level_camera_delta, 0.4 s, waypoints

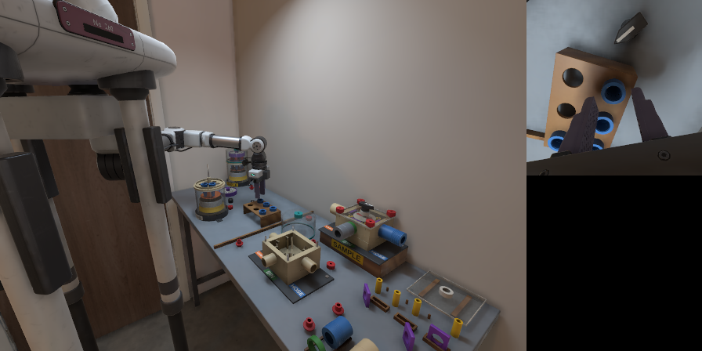R -22 403 989, 1 100 0, 45 0 89, 38. Base. Camera 491, -1 31 95, 100 2 0

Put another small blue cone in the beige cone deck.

R500520499500500500500
